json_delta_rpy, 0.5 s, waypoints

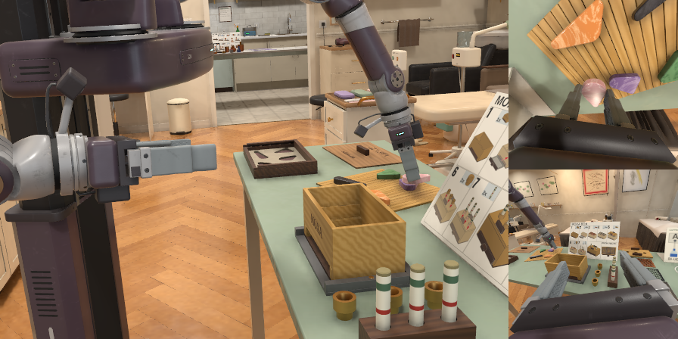R 203 -338 279, 87 49 -7, 49 -86 13, 94. L 561 306 62, 28 -3 -96, 12 99 1, 42. Base. Camera 360 -947 430, -13 95 -27, 99 12 -5

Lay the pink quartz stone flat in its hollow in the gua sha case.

{"right": {"position": {"x": -0.6, "y": 0.6, "z": 0.3}, "rotation": {"roll": -0.1, "pitch": 0.0, "yaw": 0.0}}, "left": {"position": {"x": -82.2, "y": 131.1, "z": 48.2}, "rotation": {"roll": 3.2, "pitch": 3.2, "yaw": 15.4}, "grip": 0.34}, "base": {"forward": 0.0, "left": -0.1, "turn_left": 0.0}}
